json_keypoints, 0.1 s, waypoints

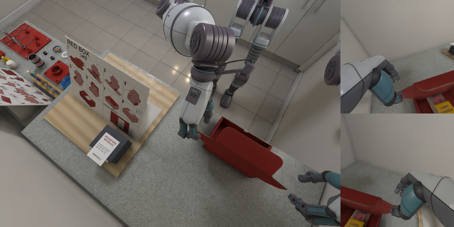R 797 -30 1098, 3 30 -95, 97 -22 -4, 40, tips 22 28 153, 30 88 154, 6 88 154. L 839 291 1100, -7 -29 -95, -100 7 5, 40, tips 21 -28 153, 30 -88 155, 6 -88 154. Base. Camera 984 -33 1620, -32 -19 -93, -46 89 -2
{"right": {"points": [793.7, -66.0, 1212.5, 767.9, -23.0, 1099.4, 826.4, -36.2, 1097.0], "thumb": [21.6, 27.7, 152.9], "index": [29.6, 87.7, 154.3], "middle": [5.9, 88.4, 154.4]}, "left": {"points": [847.1, 325.9, 1214.2, 808.7, 293.2, 1101.2, 868.9, 289.0, 1098.1], "thumb": [21.4, -27.6, 153.0], "index": [29.9, -88.5, 154.9], "middle": [5.9, -88.4, 154.3]}, "base": [0.0, 0.0, 0.000]}

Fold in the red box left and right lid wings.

{"right": {"points": [792.2, -65.0, 1192.7, 767.9, -22.8, 1079.0, 826.4, -36.4, 1077.4], "thumb": [21.5, 27.4, 152.9], "middle": [6.1, 88.7, 154.3]}, "left": {"points": [850.0, 320.5, 1204.4, 811.0, 288.6, 1091.4, 871.2, 284.7, 1087.9], "thumb": [21.6, -27.0, 152.4], "index": [29.9, -88.6, 155.1], "middle": [5.9, -87.7, 154.5]}, "base": [0.4, -0.9, 0.001]}
